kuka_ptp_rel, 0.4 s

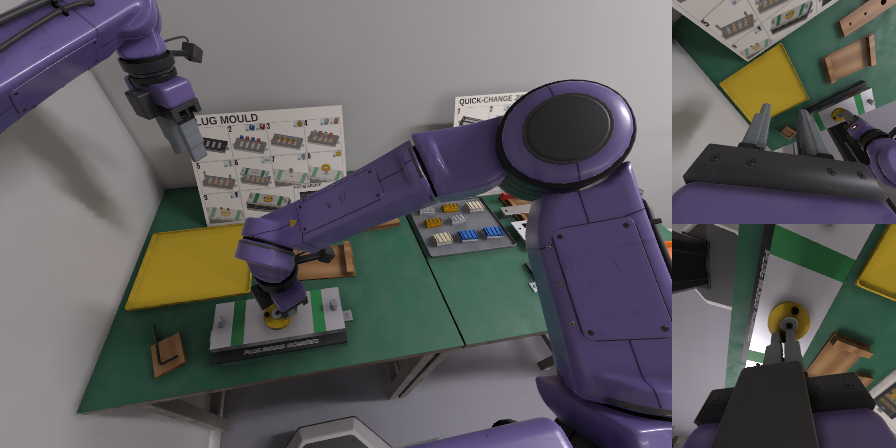R joints 126 5 60 108 102 69 127, 373 43 87, 0 0 -100, 88 47 0, 8. L joints 125 21 66 55 -13 -125 -146, 599 181 321, 0 0 -100, -65 -76 0, 38. Torso joints 682. Base. Camera 128 -12 597, 66 -11 -74, -17 -99 0

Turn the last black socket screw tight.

R: PTP_REL {A1 1.47, A2 -0.91, A3 -1.33, A4 -0.11, A5 2.76, A6 -1.73, A7 23.30}
R: GRIP(0.0)
L: PTP_REL {A1 -0.05, A2 0.01, A3 0.01, A4 0.01, A5 -0.06, A6 0.06, A7 -0.04}
